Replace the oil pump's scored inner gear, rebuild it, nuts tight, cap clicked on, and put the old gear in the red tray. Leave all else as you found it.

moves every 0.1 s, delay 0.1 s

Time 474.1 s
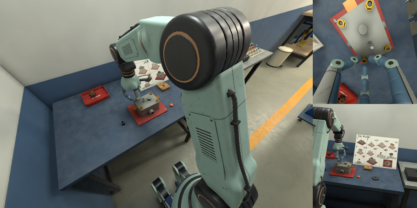C550 R472612359506600498468500405021t500482647i516509646m484509646e518520296

R500502500500488500500
R500500500500498500500
hold
hold
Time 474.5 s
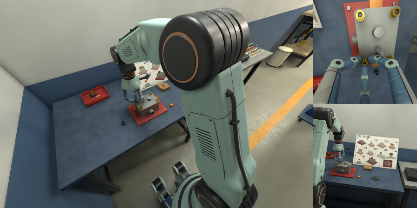C550 R472614359506600499498499400021t500482647i516509646m484509646e518521296

R500500500500502500500t500505500i496498500m504498500
R500500500500508500500
R500500500501528499500t500505500i496498500m504498500
R500500500502548499500t500501499i499499499m501499499
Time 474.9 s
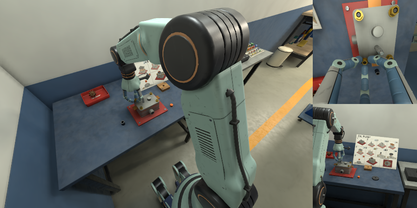C550 R472614359506600499495499400017t500484647i514508647m486508647e518521296

R500500499503556499500t500507496i492496495m508496495
R501500499503558499500t500514492i484491490m516491490
R500500500503559499500t500521488i477487484m523487484
R500500500503559499500t500524485i474485480m527484479
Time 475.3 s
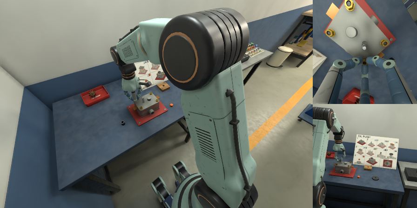C550 R472614359506600499432503427010t500486646i511506645m489506645e518521296

R500500499503559499500t500524485i474485480
R500499499503559499500
R500499499503559499500
R500499500503560499500i476484480m526485479
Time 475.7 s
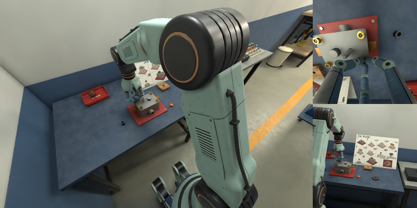C550 R472614359506600499402506518006t500488646i509506644m491505644e518521296

R500499500503559499500
R500499499503559499500
R500499499503559499500
R500499499503559500500
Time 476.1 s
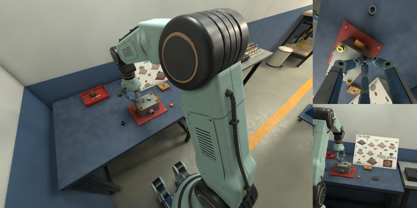C550 R472614359506600499452504588006t500488646i509506644m490506645e518521296

R500499499503558500500
R500499499503559499500i477484481
R500499499503559499500
R500499499503559499500
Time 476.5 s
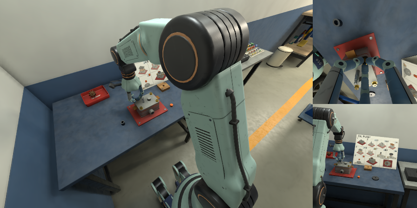C550 R472614359506600499538499592007t500489646i509506644m490506645e518521296

R500499499503558499500
R500500499503559499500t500520487i476485481m523484481
R499500499503560499500
R500500500503559499500i474486480m521484483
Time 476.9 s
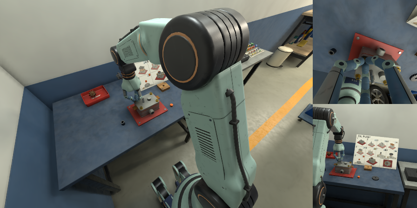C550 R472614359506600499596495529004t500490645i510504645m493506643e518521296

R500501500503559499500
R500501500503555499500t500521487i474488481m519484484
R500504500502534499500t500515491m522487483
Ri477489483m521487483
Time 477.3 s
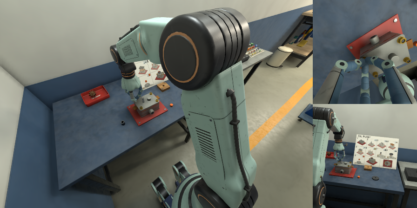C549 R472613359506600499584494446000t500494643i509503644m493504644e518521296

R500504500500502500500t500515491
Rt500514491i478489483m520488484
Rt500513492i478490484m519488485
R500502500t500508495i484493489m513492490
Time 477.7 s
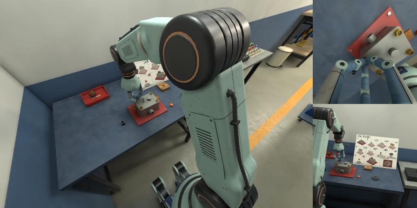C550 R472613359506600499577495436000t500494643i509503644m493505644e518520296

R500500500500495500500t500497501i497500498m501499499
R500497500499474500500t500489503i506505502m492504502
R500494500497452501500t500487504i508507503m491505503
R500492500497443501500t500491503
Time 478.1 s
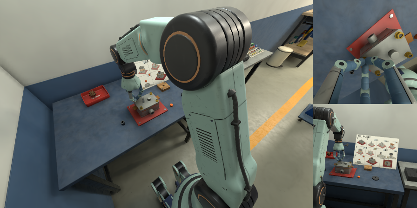C550 R472613359506600499581495442001t500492643i509504644m493505644e518520296

R500491500497441501500t500497501i504503501
R500493500497441501500i501500500
R500497500497441501500
R500500500497440501500
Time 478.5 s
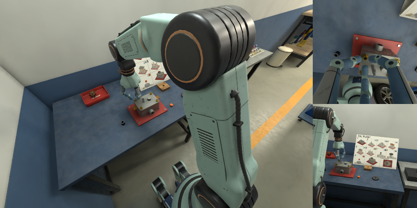C550 R472609359506600499594495534021t500481647i516510647m485509647e519520295

R500501500497441501500
R500500500497441501500
R500500500497441501500
R500500500497440501500
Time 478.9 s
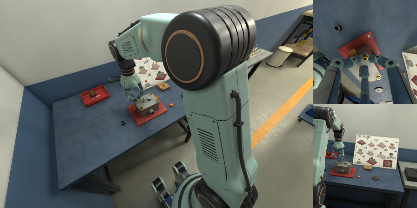C550 R472609359506600499532499595021t500481647i516509647m484509647e519520295

R500500500497440501500
R500500500497441501500
R500500500497440500500
R500500501497440500500
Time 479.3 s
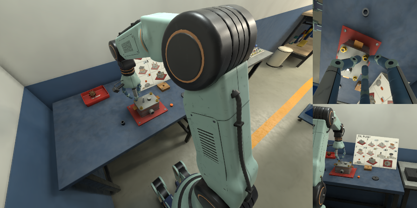C550 R472609359505600499446504584021t500481647i516509647m484509647e519520295

R500500500497441501500
R500500500497441501500
R500500500497442501500
R500500500497441501500
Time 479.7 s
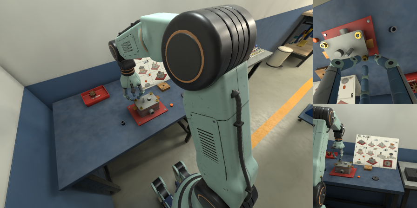C550 R472609359506600499401506510021t500481647i516509647m484509647e519520295

R500501500497440501500
R500505500497440501500
R500510500497441501500
R500512500497441501500
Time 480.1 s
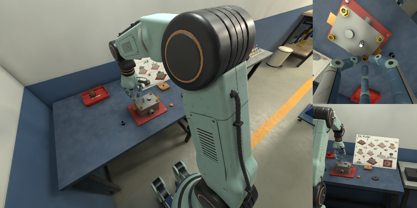C550 R472610359506600499430503429021t500481647i516509647m484509647e519520295

R501510500498445500500
R500506500499466500500
R500502500499488500500
hold
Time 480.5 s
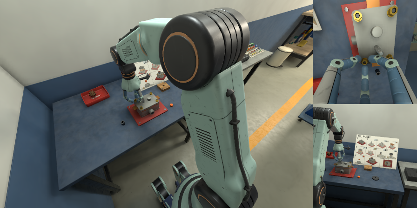C550 R472614359506600499496499400021t500481647i516509647m484509647e518521296

R500500500
Rt500505500i496498500m504497500
R500500500501502500500
R500500500501508500500t500505500i495498500m505497500
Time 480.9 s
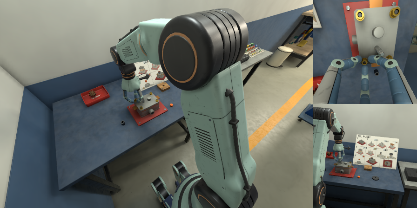C550 R472614359506600499498499400017t500484647i515508647m486508647e518521296

R500500500501528500500t500503499i497498499m503498499
R500500500502548500500t500511495i487493493m514492492
R500501500503557499500t500512494i485492491m515491491
R500500500503559499500t500512494i485492491m514491491
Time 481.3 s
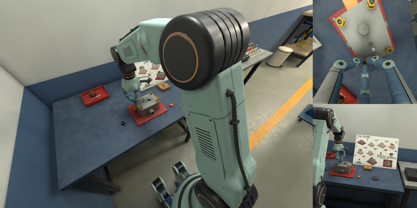C550 R472614359506600499450502414008t500488646i511506646m490506646e518521296

R500500499503559499500t500512494m515491491
R500500499503560499500t500513493i485491490m516490490
R500500499503559499500t500514493i484491490m517490489
R500500499503558499500t500515492i484490489m518489488
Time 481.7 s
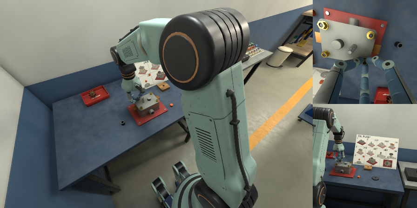C550 R472614359506600499401506486008t500488646i510506645m490506646e518521296

R500499499502558499500
R500499499502559499500
R500500499503560499500
R500500499503559499500t500514492i485490490m517489488
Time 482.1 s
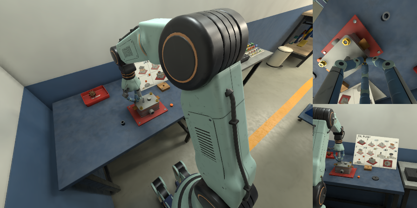C550 R472614359506600499426506567007t500488646i510506645m490506646e518521296

R500499499503559499500
R500499499503559499500
R500499499504559499500
R500499499504559499500t500514492i484489489m518488487
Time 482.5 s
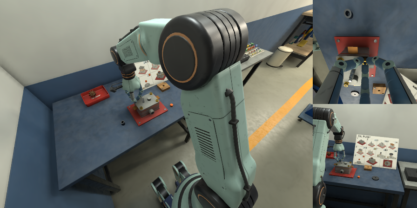C550 R472614359506600499506501600007t500489646i510506645m490507646e518521296

R500499499503558499500
R500499499503558500500
R500499499503559499500t500515492i482488489m519487487
R500499499503559499500i483490489m517488488
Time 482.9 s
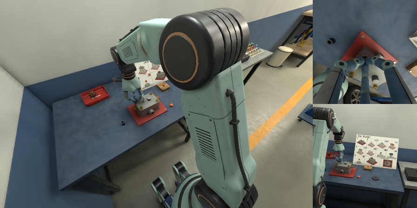C550 R472614359506600499581496559005t500490645i510505645m492506645e518521296

R500499500503560499500
R500499500503559499500t500513493i482491489m515488489
R500500500503559499500t500513493i483492490m514488490
R500500500503555499500t500513493i483493490m513489490
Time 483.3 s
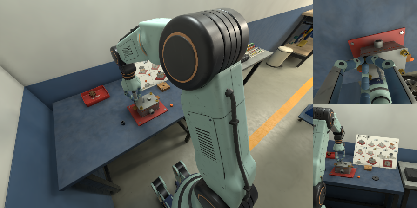C550 R472614359506600498596494473007t500489646i511505646m491506646e518521296

R500500499502534499500t500512494i484493491m513489491
Ri485493491m513490491
R500500500500502500500t500510495i487494492m511492493
R500500500i488494493m511493494
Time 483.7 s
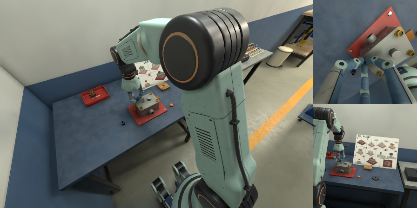C550 R472614359506600499577495437005t500489646i510505646m491504645e518521296

Rt500508496i491495495m508494495
R500498499t500503498i496498498m503498498
R500496499500496500500t500499500i500500499m500500499
R500494500499475500500t500498499i502501499m498501499
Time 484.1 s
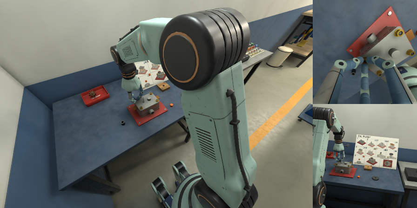C550 R472613359506600499578495437009t500487647i511506646m490505646e518521296

R500493500498453501500t500497499i503502499m496502499
R500491500497442501500t500495500i504503501m495503501
R500490500497441501500
R500494500497441501500m497502501
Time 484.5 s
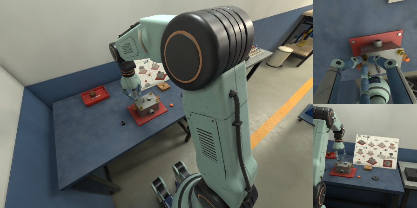C550 R472610359506600499600494501017t500483646i514508646m486507645e519520295

R500498500497441501500i501501501
R500500500497441501500
R500500500497441501500
R500500500497441501500
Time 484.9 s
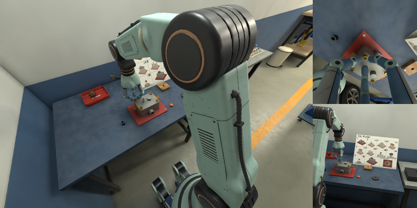C550 R472609359506600499562497579021t500482646i516509647m484509646e519520295

R500500501497440501500
R500500501497441501500
R500500500497441500500
R500500500497441500500
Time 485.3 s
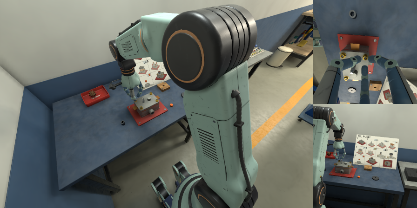C550 R472609359505600499477502597021t500482646i516509647m484509646e519520295

R500500500497440501500
R500500500496440501500
R500500500497441501500
R500500500497441501500
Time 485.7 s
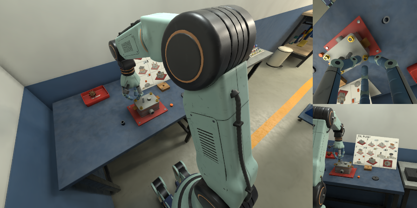C550 R472609359506600499410506542021t500482646i516509647m484509646e519520295

R500500500497441501500
R500500500497441501500
R500501500497441501500
R500505500497441501500
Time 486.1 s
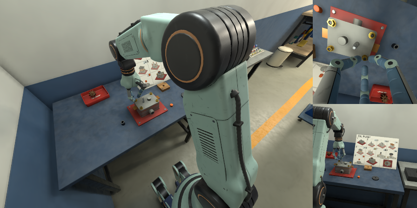C550 R472609359505600499410504456021t500482646i516509647m484509646e519520295

R500510500497441501500
R500512500498441501500
R500510500498445501500
R500506499498466500500
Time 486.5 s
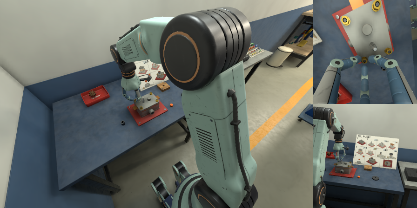C550 R472613359506600499477500403021t500482646i516509647m484509646e518520296

R500502500499488500500
hold
hold
R500500500501502500500t500505500i495497499m504498500
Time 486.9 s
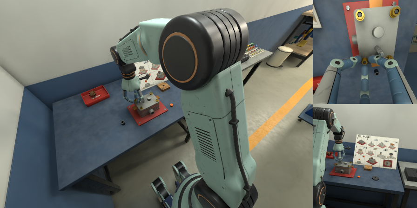C550 R472614359506600498498498400021t500482646i516509647m484509646e518521296

R500500500501507500500
R500500500501527500500t500505500i495497500
R500500500502548499500t500502500i499499500
R500500500503558499500t500509495i489494493m511494494
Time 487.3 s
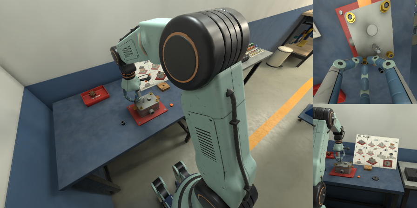C550 R472614359506600499469500405012t500486647i512507647m487507646e518521296

R500500499503558499500t500519489i477487483m523487484
R500500499503559499500t500523486i472485479m527484480
R500499500503559499500t500523486m526485480
R500499500503559499500i475484480m527486480
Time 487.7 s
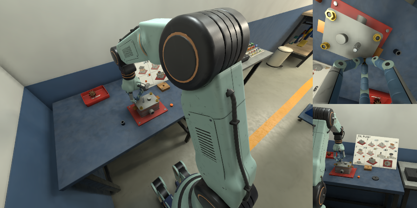C550 R472614359506600499407505463007t500488646i508506645m489505645e518521296

R500499500503559499500
R500499500503559499500t500521487i477483481m527487481
R500499500503559499500
R500499500503559499500i477484482m526487481
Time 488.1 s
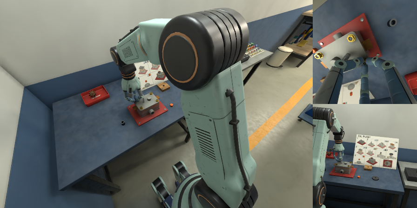C550 R472614359506600499413506550007t500488646i509506645m489506645e518521296

R500499499503559499500
R500499499503559500500t500520488i478485483m525487482
R501499499503559500500
R501499499503559499500
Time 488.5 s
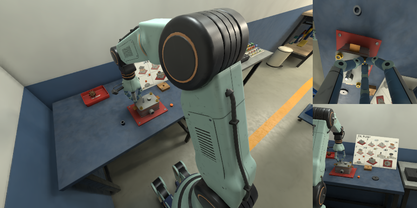C550 R472614359506600499483502599007t500489646i509506645m490506645e518521296

R500499499503559499500t500519489m524486482
R500499499503559499500i478485484
R500499499503559499500t500518489i479485484m523486483
R500499499503559499500
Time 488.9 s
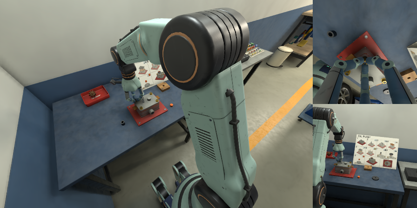C550 R472614359506600499566497575002t500491645i508504645m492505644e518521296

R500502499503559499500t500512493i480489485m519489486
R500502499503559499500t500511493i481490486m518490487
R500502499503559499500t500510494i482490487m517490488
R500502499502559499500i482491488m516491489
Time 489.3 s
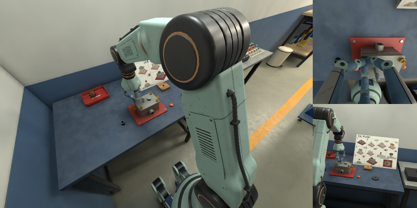C550 R472613359506600499600494496000t500494643i508504645m493504644e518520296

R500502499502555499500i483491488
R500503499502534499500t500509494
R500503499501512500500t500509495i483491489m515491490
Ri484492489
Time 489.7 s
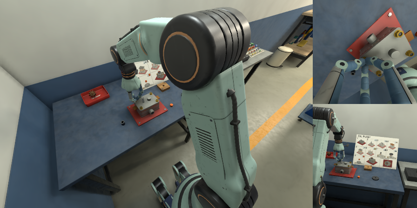C550 R472613359506600499577495437000t500493643i508503645m493504644e518520296

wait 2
R499500499t500509495i485492490m514492491
R499498499499496500500t500505497i489495493m509495494
R500496500499476501500t500496501i499501499m500500499
R500493500499454503500t500490502i507505501m492505502
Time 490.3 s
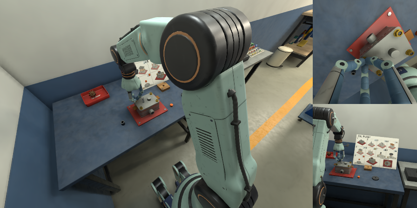C550 R472613359505600499578495438000t500493644i508503645m493504644e518520296

R500490500499443503500t500489503i509506502m491505503
R500491500498442501500
R500494500498443500500i504502501
R500498500498442501500
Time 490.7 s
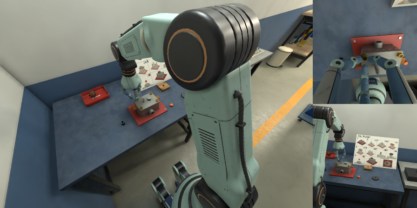C550 R472610359503600500600497509019t500482646i515509646m485508646e520519295

R500500500498443501500
R500500500499442501500
R500500500499442501500
R500500500498443500500
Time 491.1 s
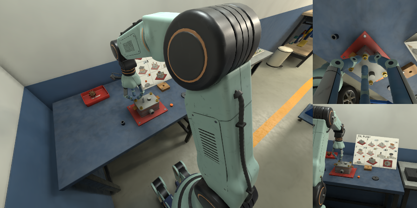C550 R472609359503600500557499582021t500481647i516509647m484509647e520519294

R500500500498444500500
R500501500498443501500
R500500500499443501500
R500500500499442500500
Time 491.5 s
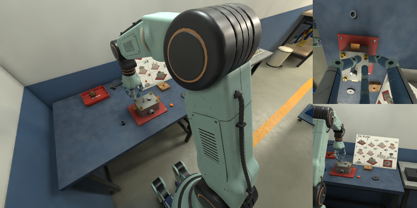C550 R472609359503600499475502597021t500481647i516509647m484509647e520519294

R500500500499442500500
R500501500498443501500
R500505500498442501500
R500510500499442500500
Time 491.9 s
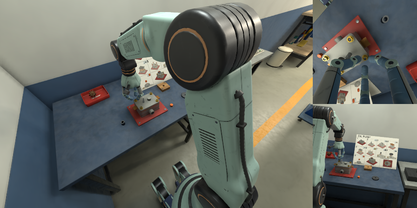C550 R472609359503600499410503543021t500481647i516509647m484509647e520519294

R500512500499443500500
R500510500498448500500
R500506500499467500500
hold
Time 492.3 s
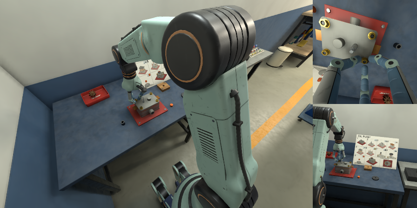C550 R472614359504600499408503461021t500481647i516509647m484509647e519520296

hold
hold
R500500500500502500500t500505500i496498500m505497500
R500500500500505500500
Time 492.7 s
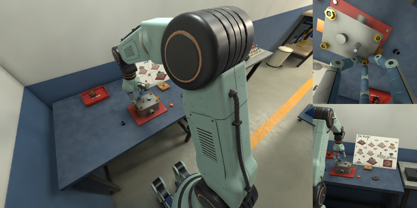C550 R472614359504600499412503452021t500481647i516509646m484509647e519520296

R500500500500512500500t500505500i496498500m503499500
R500500500501522500500t500501500i499500500m503499499
R500500500501537500500t500507497i492495496m511494494
R500500499501551500500t500514493i483490490m519489488
